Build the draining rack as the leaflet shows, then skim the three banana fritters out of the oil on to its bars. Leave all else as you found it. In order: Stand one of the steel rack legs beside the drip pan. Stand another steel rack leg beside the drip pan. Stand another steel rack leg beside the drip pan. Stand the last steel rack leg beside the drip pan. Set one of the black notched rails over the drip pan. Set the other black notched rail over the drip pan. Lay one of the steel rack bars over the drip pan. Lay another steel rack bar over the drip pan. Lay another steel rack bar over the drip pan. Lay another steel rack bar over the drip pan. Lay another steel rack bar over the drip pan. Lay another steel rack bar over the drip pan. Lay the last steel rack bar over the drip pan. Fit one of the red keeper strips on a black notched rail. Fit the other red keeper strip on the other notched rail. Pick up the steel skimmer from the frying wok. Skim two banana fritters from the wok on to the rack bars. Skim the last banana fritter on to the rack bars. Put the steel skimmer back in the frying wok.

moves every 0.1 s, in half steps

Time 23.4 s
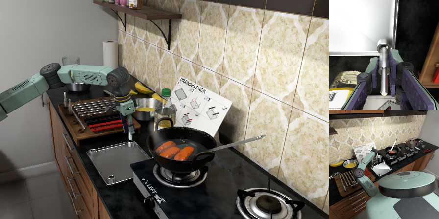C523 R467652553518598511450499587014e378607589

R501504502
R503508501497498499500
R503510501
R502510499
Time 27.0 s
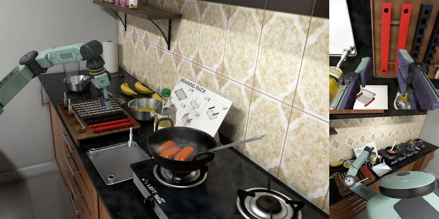C523 R436631573520598510451501587039e350598605

R381502574
R381502574501502504500
R381504574
R379504575
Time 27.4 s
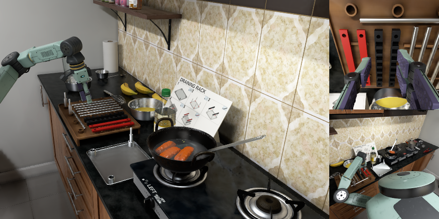C523 R415631586519598510452500588039e325603614

R383502574499500503500e375532517
R387502572e378532507
R390502569e376514491
R412502554499502503500e397502482
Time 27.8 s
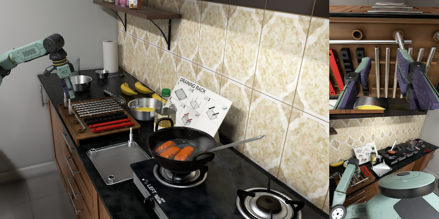C523 R389631602519598510452501588039e300608616

R439500537
R469502519
R487502510
hold
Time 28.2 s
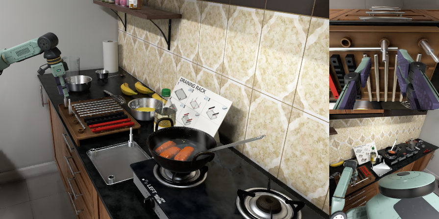C523 R383631606518598509453501588039e291609614

R500500500
R502502499500500500490
R504518500
R508542503
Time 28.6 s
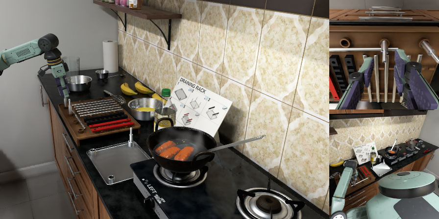C523 R384634606518598509453500588030e291610614

R512568508
R516582509502500499500
R516578507
R510556505
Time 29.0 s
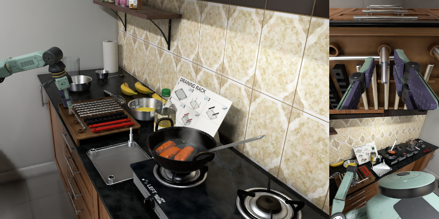C523 R387649607518598510453500588029e291617616

R505530502
hold
R500502500
R500500500500500500478
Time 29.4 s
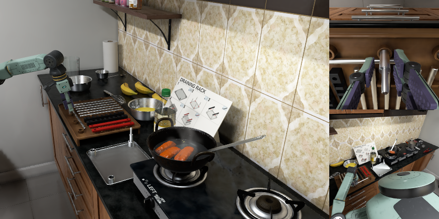C523 R387651607519598510453500588029e291619617

hold
hold
hold
hold
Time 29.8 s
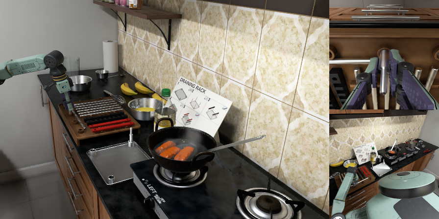C523 R387651607519598510453500588015e291619617

hold
hold
hold
R498472501
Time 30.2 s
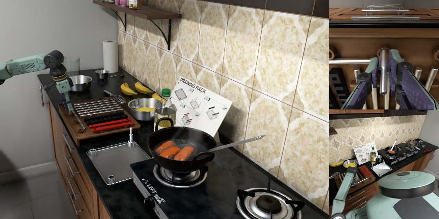C523 R387651607519598510453500588014e291619617

R501444497
R513422478
R529422452e544438491
R548448419e561436491
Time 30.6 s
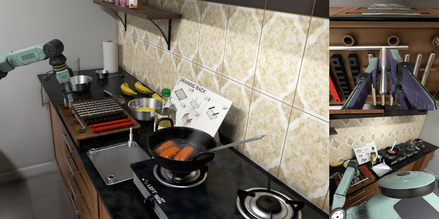C523 R391636601518598510453500588014e296611616

R561478392500498500500
R567500381
R567502381
R567500381e617482491
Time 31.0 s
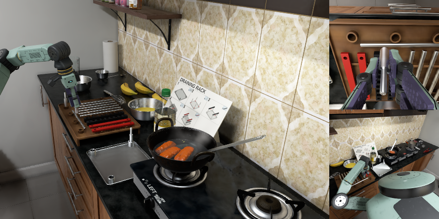C523 R404635577518598511452499588014e314599613

R569500379e627492485
R570502378e639504478
R569502379e630490460
R569500379499498498500e634500452
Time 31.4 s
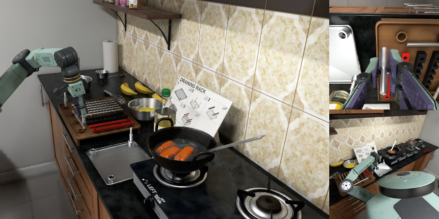C523 R418635552518598511452499588014e341598608

R569500379e629498439
R570502378
R569500381e610496418
R569498379499500498500e611510409
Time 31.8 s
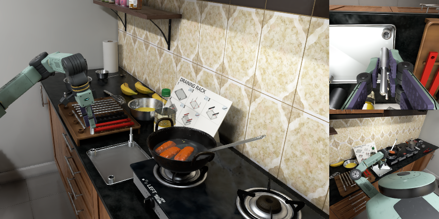C523 R433635527518598511451499587014e366597593

R569500379e600508403
R571502380499498498500
R568502383
R566510388
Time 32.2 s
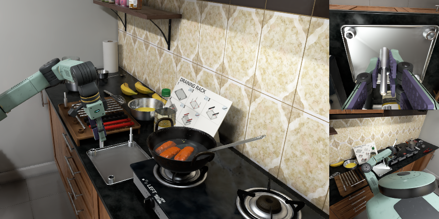C523 R447636502517598511450499587014e385597571

R562524394
R549552416
R534572444
R520574473
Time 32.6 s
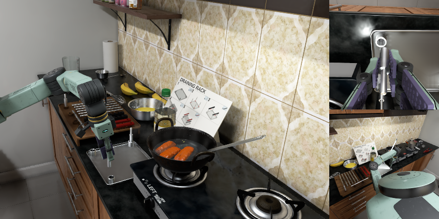C523 R455647487518598511450499587014e395602554

R510558492
R503532501
hold
hold
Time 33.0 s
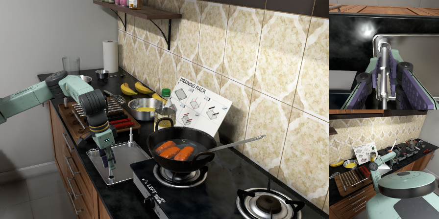C523 R456652486518598511450500587014e396605555

hold
R501502502
R501506502
R501512502
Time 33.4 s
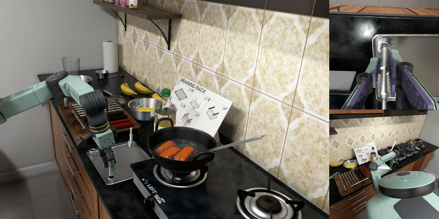C523 R456653486518598511450500587014e396605555

R501512502
R501510502
R500506500
R500506500
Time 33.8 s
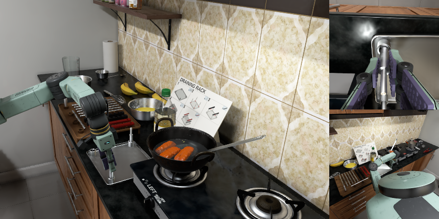C523 R456655487518598510450500587014e396606556

R500508500
R500510500
R500510500
R500510500
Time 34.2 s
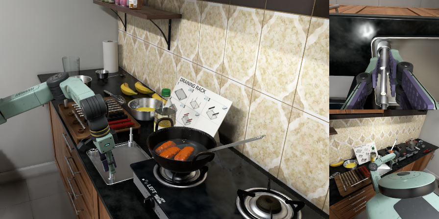C523 R456657486518598510450500587014e397607556

R500512500
R500512500
R500510500
R500510500
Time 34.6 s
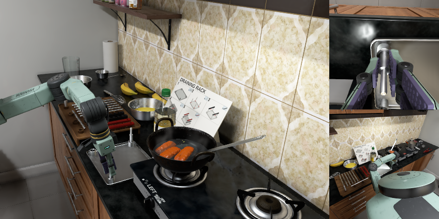C523 R456659486518598511450500587014e397608556

R500510500
hold
hold
hold
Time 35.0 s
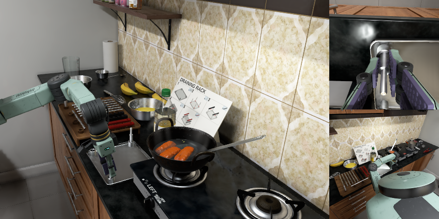C523 R456660486518598510450500587014e397609556

hold
hold
hold
hold
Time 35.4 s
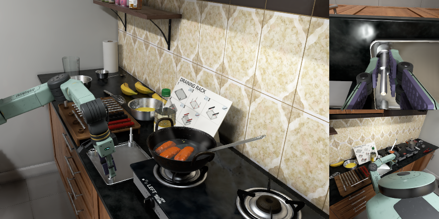C523 R456660486518598510450500587014e397609556

hold
R500500500500500500517
hold
hold
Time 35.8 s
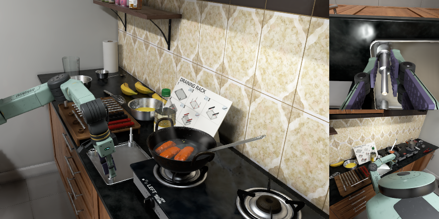C523 R456660486518598510450500587022e397609556

hold
hold
hold
R500488500
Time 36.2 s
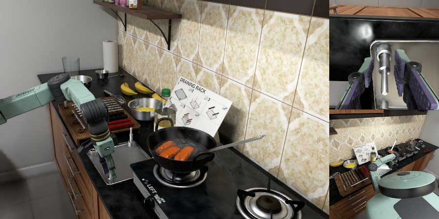C523 R456660486518598511450500587031e397609556

R500460500
R500424500500500500508
R498390501
R491376514
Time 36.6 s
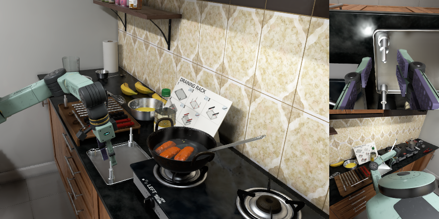C523 R456643487518598510450500587040e395603554

R470396550
R451434588
R436472611
R426492623
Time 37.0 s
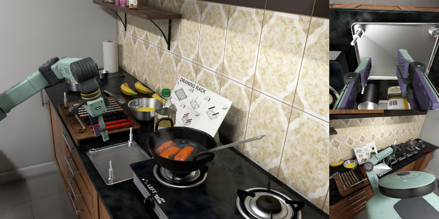C523 R445631504519598510451500587040e386595567

R424502629
R424502629501500502500
R427502625
R425502626501502502500
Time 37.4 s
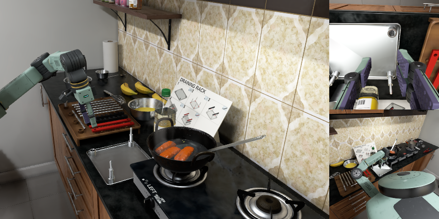C523 R430631530520598510451501587040e369597591

R427502625
R424504629
R425502626
R425502626e373518558
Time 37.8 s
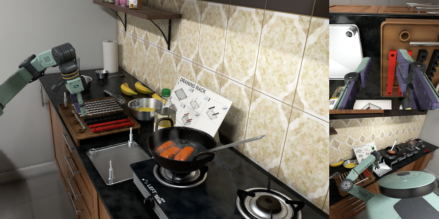C523 R415631556520598510452501588040e347604609

R425502626e361510546
R424502624e357504530
R424502624e362514520
R425500626501502502500e363510506
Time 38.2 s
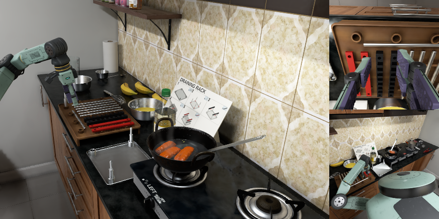C523 R399631581519598510452501588040e318606616

R426500623e370504493
R425500626e379508487
R425502626501500502500e395514483
R427500621e407506476
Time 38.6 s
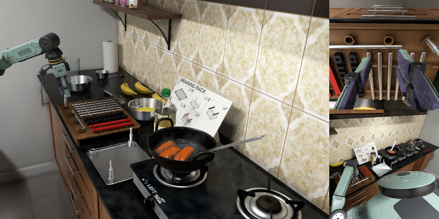C523 R384631607519598509453501588040e293609614

R432500617e425508478
R436500606
R453502578
R470502550
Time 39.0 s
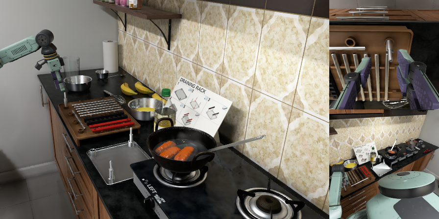C523 R372631626519598509453501588040e281612611

R489500521
hold
hold
hold
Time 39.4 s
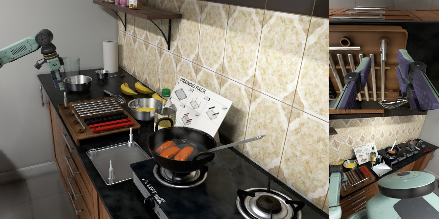C523 R371631628518598510453500588040e280613611

hold
hold
R502500499
hold
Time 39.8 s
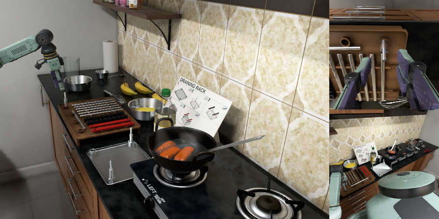C523 R372631628518598510453500588040e280612611

hold
hold
R504522500500500500490
R508548503
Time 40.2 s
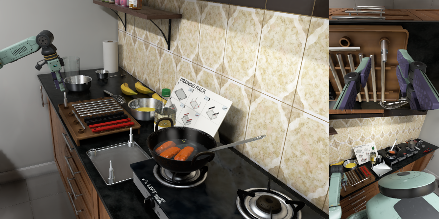C523 R372634628518598510453500588039e281613611

R513576506500502500500
R514584508
R513572506
R509550505
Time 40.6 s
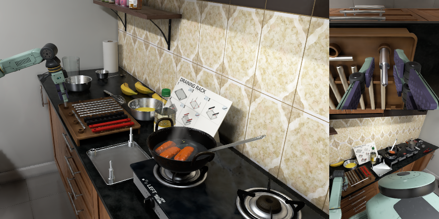C523 R375649629518598510453500589029e280621613

R505526502
hold
hold
R500498500500500500478
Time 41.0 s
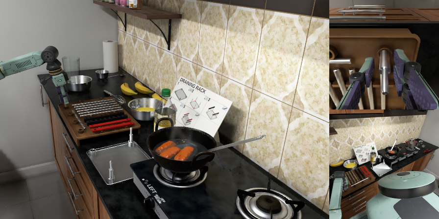C523 R375651629518598510453500589029e280623614

hold
hold
hold
hold
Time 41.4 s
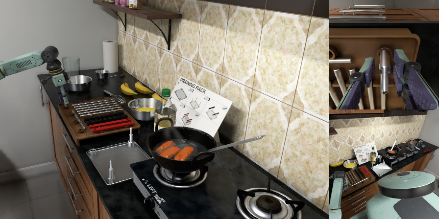C523 R375651629518598510454500589027e280623614

hold
hold
hold
hold
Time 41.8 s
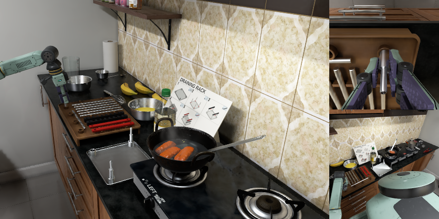C523 R375651629518598510454500589015e280623614

hold
hold
hold
R500474500
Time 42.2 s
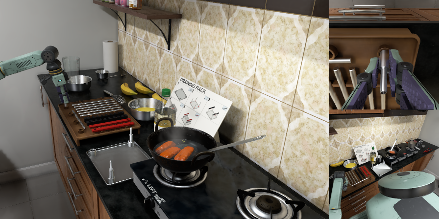C523 R375651629518598510454500589014e280623614

R501444497
R513422478
R526420451
R547446417500498500500e542442498
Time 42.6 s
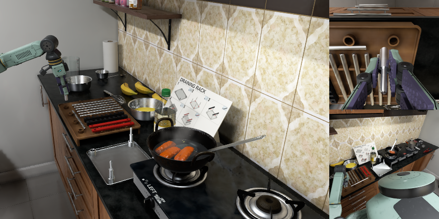C523 R379636623519598510453500588014e284615613

R561478392500498500500
R569498379
R570502376
R570500376
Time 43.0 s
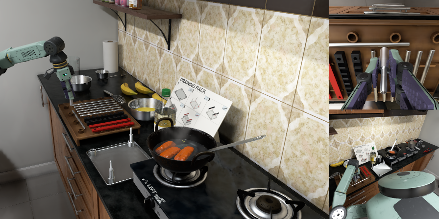C523 R392635599518598511452499588014e297605614

R568500377e585452492
R570500376499498498500e604470496
R568502377e616484495
R569502379e630498492
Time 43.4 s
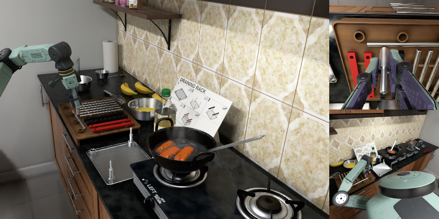C523 R407635573518598511452499587014e318598613

R569500379e629492479
R569500379e637502470
R569502379497498499500e633498456
R566510382e626504449
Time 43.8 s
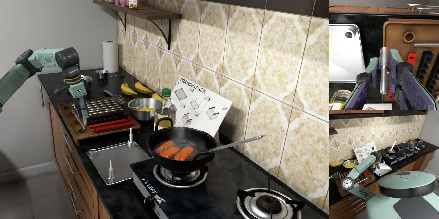C523 R419635552518598510451500587014e345598607

R560524391e616514446
R546552415e590528461
R535574441499500498500
R519574471
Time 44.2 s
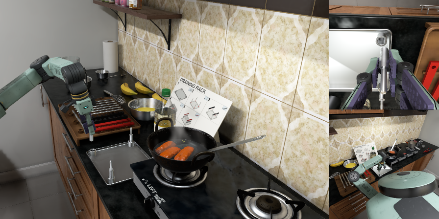C523 R430646532518598511450500587014e365601598

R506558489
R500532500
hold
hold
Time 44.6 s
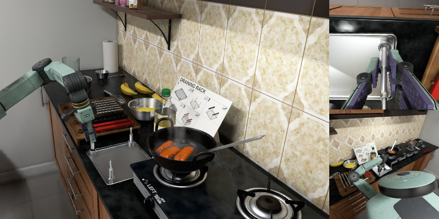C523 R430652532518598510451500587014e366604598

hold
hold
R500504500
R500510500
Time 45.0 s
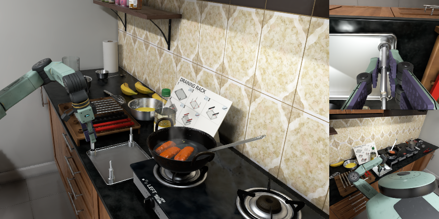C523 R430653532518598510451500587014e366605598

R500512500
R500510500
R500508500
R500508500
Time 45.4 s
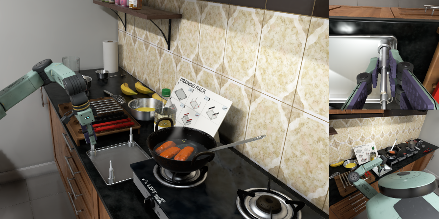C523 R430655532518598510451500587014e367605599

R501508502
R501508502
R500510500
R500510500
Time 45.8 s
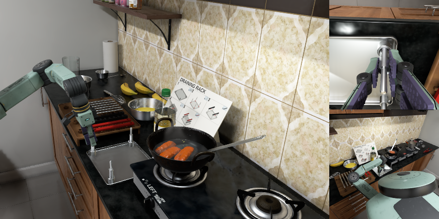C523 R430657532518598510451500587014e367606599

R500510500
R500510500
R498512501
R500512500
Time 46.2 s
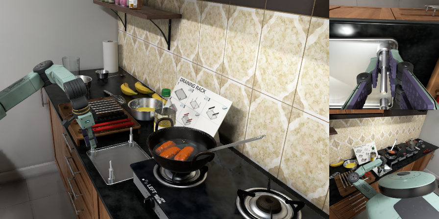C523 R430659532518598510451500587014e367607599

R500510500
R500506500
hold
R500500500
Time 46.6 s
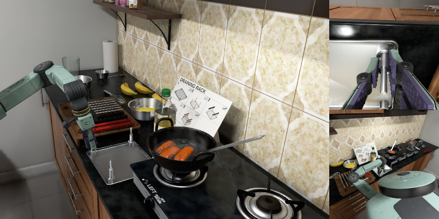C523 R430660532518598510451500587014e367608599

hold
R500500500501500502517
hold
hold
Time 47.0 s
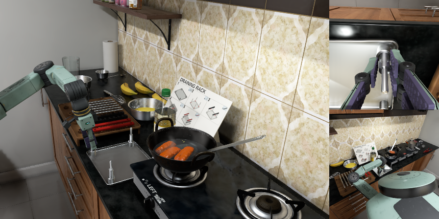C523 R430660532517598510451500587018e367608599

hold
hold
hold
R500498500
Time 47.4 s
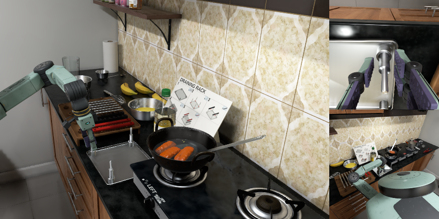C523 R430660532517598510451500587031e367608599

R500476500
R500448500
R498418511
R495404530498500505500
